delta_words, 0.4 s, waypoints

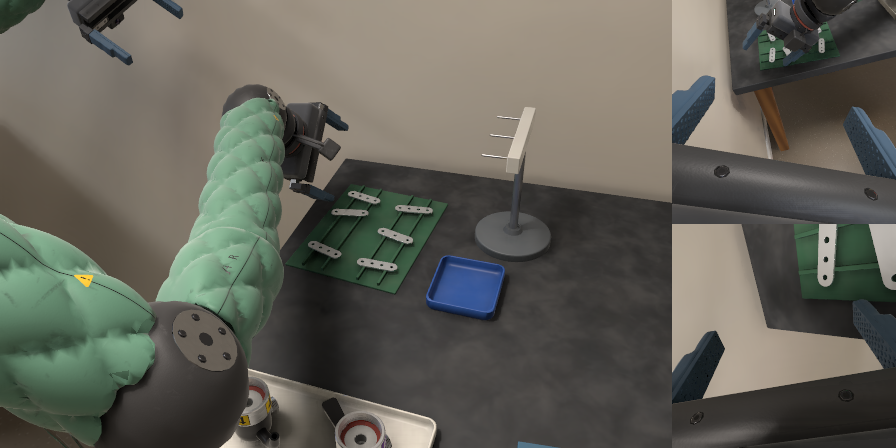R -47 538 905, 46 70 55, -25 69 -68, 110. L -326 339 1011, 77 46 -44, -60 32 -73, 110. Camera 606, -5 59 80, 100 8 0

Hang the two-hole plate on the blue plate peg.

R left 13 down 18 near 11 tipnear 20 ccw 1 tipright 2 L right 0 tipaway 0
